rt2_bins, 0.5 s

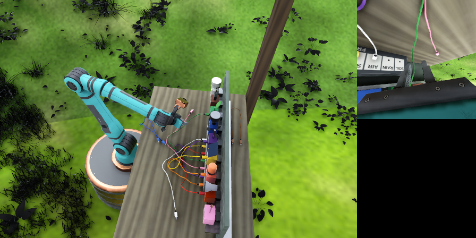R 475 80 927, 47 55 -69, -81 58 -9, 28. Base. Camera 662 -924 2198, -14 62 -77, 97 23 2

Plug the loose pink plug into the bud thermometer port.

0 138 227 121 143 132 202 190 128 128 128
